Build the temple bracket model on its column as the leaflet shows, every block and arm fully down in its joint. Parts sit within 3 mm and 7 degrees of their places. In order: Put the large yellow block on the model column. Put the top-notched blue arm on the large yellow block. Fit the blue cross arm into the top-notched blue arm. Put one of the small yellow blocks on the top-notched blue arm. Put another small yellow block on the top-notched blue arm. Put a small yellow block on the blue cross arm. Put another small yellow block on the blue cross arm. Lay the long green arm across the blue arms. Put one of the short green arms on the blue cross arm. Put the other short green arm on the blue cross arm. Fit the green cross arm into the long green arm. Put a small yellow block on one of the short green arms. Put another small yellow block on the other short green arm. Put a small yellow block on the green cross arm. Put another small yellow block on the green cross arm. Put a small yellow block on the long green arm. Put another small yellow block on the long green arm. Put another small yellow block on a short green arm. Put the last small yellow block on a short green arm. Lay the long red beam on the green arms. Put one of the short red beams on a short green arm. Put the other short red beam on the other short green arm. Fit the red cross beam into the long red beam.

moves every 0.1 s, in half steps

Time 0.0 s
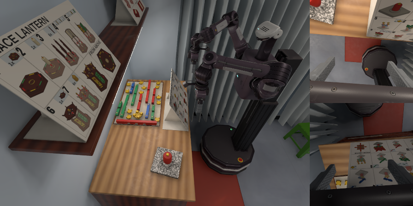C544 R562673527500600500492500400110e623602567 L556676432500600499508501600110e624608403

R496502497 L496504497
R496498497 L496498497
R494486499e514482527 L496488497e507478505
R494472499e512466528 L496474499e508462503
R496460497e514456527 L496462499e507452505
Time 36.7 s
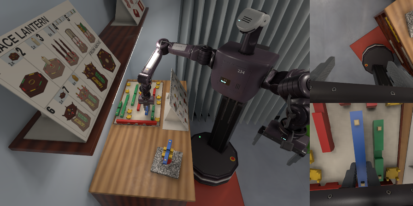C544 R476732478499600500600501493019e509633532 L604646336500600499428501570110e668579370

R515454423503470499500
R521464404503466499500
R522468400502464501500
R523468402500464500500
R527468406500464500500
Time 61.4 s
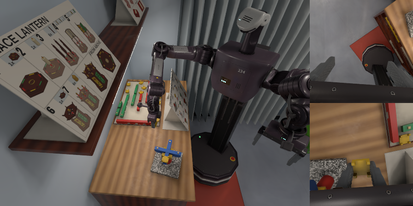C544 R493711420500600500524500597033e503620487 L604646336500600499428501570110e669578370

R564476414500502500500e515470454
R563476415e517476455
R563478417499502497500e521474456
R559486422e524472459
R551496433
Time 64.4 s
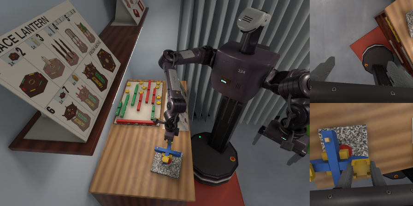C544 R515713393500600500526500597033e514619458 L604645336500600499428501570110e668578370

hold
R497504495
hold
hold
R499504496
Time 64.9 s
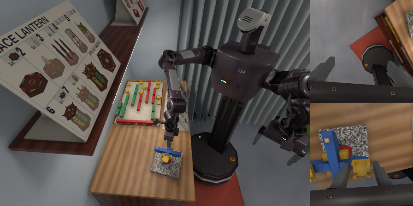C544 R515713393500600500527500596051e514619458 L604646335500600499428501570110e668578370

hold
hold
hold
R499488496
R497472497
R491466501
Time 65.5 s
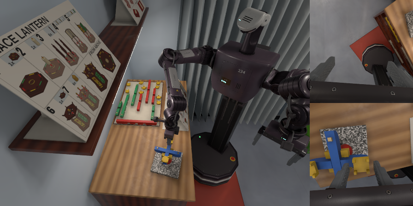C544 R515709393500600500527500596050e514617459 L604646335500600499428501570110e668578370

R482470511
R458486533500498500500e473476563
R438506554500496500497e466484579
R432516568501494498500e463494589
R435522576e465498596
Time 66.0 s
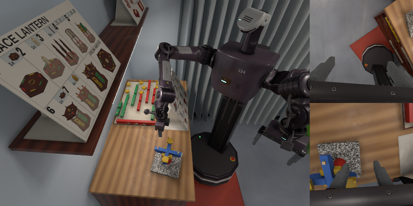C544 R501708407501600500524500597050e508614471 L603645336500600499428501570110e668578370

R444524581502496501500
R454524584501494503500
R459524588
R462526591500496500500
R470528593500494500500
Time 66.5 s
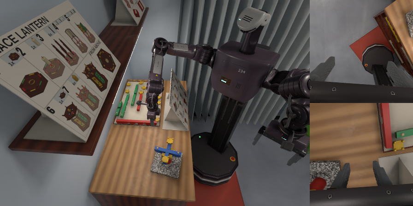C544 R489714433500600499519501598047e503616493 L604646336500600499428501570110e669578370

R478528594
R485526596502496501500
R492528596503494499500e515532621
R498526596e524542621
R504526598502496501497
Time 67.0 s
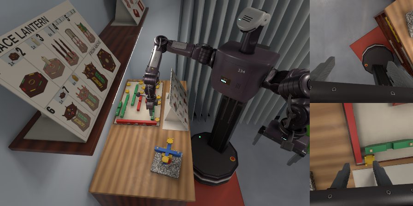C544 R486721461500600500515500599047e504623519 L604645336500600499428501570110e669578370

R511526596502494501497
R517528596e556554619
R520526595500496500500e569558617
R522526595500496500500e578550610
R525526592502496501500e584536597
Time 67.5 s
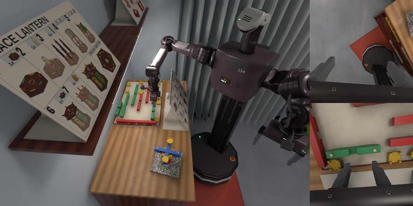C544 R492728489500600499510501599044e518634546 L604645336500600499428501570110e668578370

R527528591502496501500e586524585
R525526580502496501500e582512571
R518524567502496501500e572506555
R512520546e557498539
R509520530e545500529
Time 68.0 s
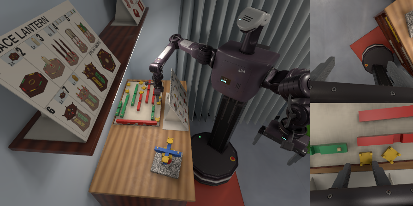C544 R497734508500600500507500600044e534637560 L604645336500600499428501570110e668578370

R505518516
R504516508
R502512501
R501510498
hold
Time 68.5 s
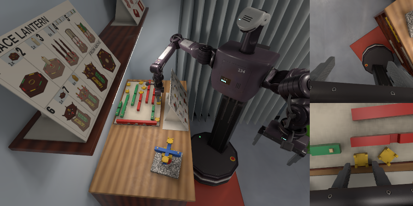C544 R498737510500600500507500600044e536637561 L604646336500600499428501570110e668578370

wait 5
R502500494
hold
R499502496
hold
hold
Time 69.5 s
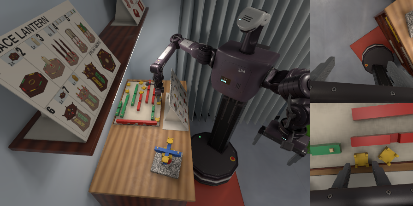C544 R498737510500600500507500600044e536637561 L604646336500600499428501570110e668578370

R501512498
R501522498501498498500
R499528496
R499532496
R499532496
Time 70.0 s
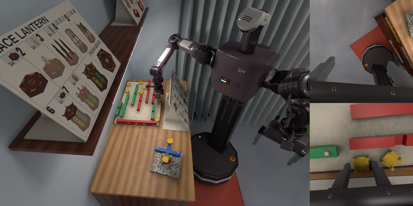C544 R498743510501600500506500600044e533636559 L604646336500600499428501570110e668578370

R501530496500500500460
R501524496500500500460
R499514496500500500460
R499506496
R501504498500500500462
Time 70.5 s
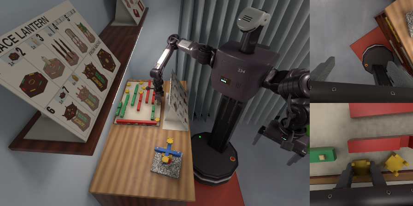C544 R498747510501600500506500600034e530636557 L604646336500600499428501570110e668578370

hold
hold
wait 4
R501486496
R499466496
R498442493e543506529
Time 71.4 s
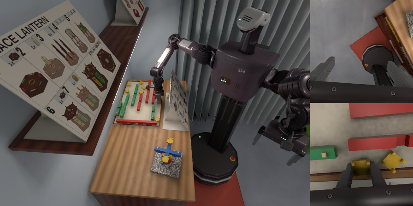C544 R498743510500600500506500600034e533636559 L604646336500600499428501570110e668578370

R499426485e540508526
R493438449500502500500e502504501
R487460412501504498500
R482472393501504498500
R481476391501506498500
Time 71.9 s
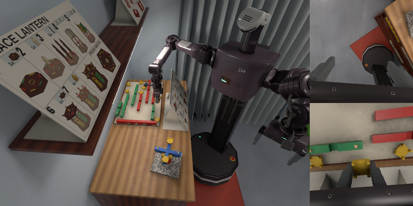C544 R496728494501600500509500600034e525636553 L604646336500600499428501570110e668578370

R484476394500506500500
R488476395500504500500
R490476394500504500500
R492478394500504500500
R493478393500504500500e469482433
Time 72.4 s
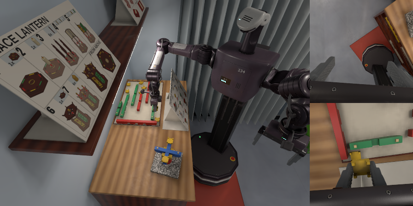C544 R492721466501600500514500599034e508632529 L604645336500600499428501570110e669578370

R494478391500506500500e474474433
R495476393500506500500e481470431
R499476394500504500500e488460427
R501476395499504502500e494462427
R501478395499506502500e501466427
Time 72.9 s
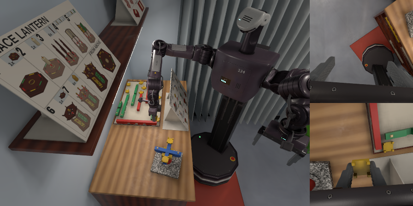C544 R491714436501600500518500598034e501623501 L604646336500600499428501570110e669578370

R502478396500506500500e506472428
R503478394500504500500e510482430
R506478392500504500500e515488429
R508478393500504500500e524478428
R509478394500504500500e532474428
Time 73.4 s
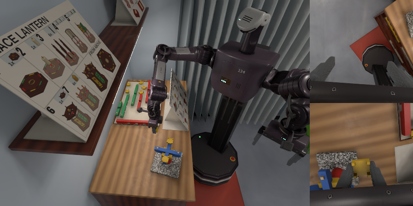C544 R493707407501600500523499597034e507618472 L604646336500600499428501570110e669578370

R511480396499506502500
R510488404
R506500416500504500500
R501516439
R498524461
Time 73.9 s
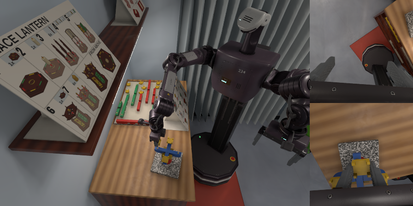C544 R496705384501600500527499596034e520620448 L604646335500600499428501570110e669578370

R497524478
R495522490
R496518494
R496512492
R498508493
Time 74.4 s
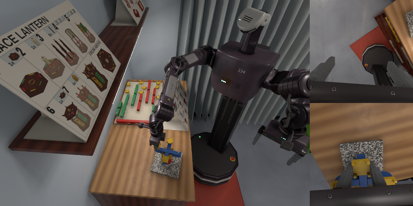C544 R496709382501600500527500596034e522624446 L604645336500600499428501570110e669578370

hold
hold
hold
R496510494
R496516494
R497518495
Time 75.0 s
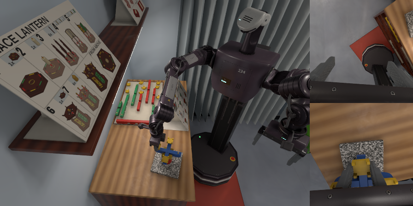C544 R496711382501600500527500596034e522624446 L604645336500600499428501570110e669578370

R497514495
R497512495
R497510495
hold
hold
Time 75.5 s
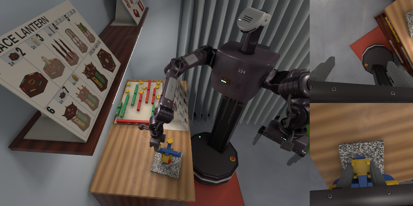C544 R496713382501600500527500596034e522625446 L604646336500600499428501570110e669578370

R498504493500502500517
hold
hold
hold
hold
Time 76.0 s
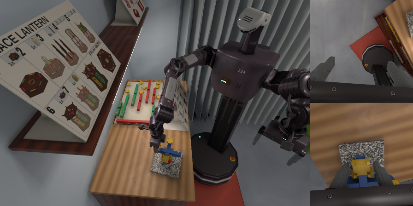C544 R496713382501600500528500596051e522625446 L604646336500600499428501570110e669578370

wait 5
R496506494
hold
hold
hold
R498488493
R497472497
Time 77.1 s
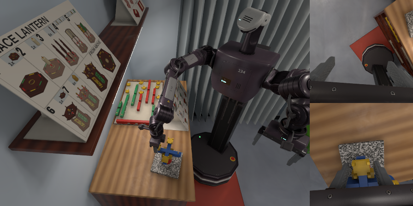C544 R496712382501600500528500596051e522625446 L604646336500600499428501570110e669578370

R495466509500496500500
R493472527500492500497
R486488556500488500500
R479504584501482498500
R479512596501478498500e441472622
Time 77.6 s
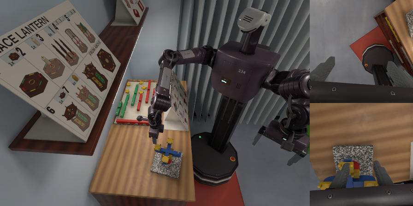C544 R493706395500600499518501598049e512618461 L604646336500600499428501570110e669578370

R482516599500478500500
R487520599502478501500
R489522599503478499500
R489522599503478499500
R490524602502478501500
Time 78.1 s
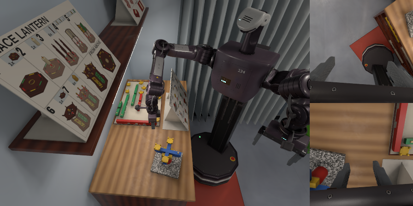C544 R489711424501600500496500600048e503616488 L604646336500600499428501570110e669578370

R492526601500478500497
R492526601501478498500e505506621
R495524599503478499500e511520621
R497526600502478501500e519536624
R498526602502478501500
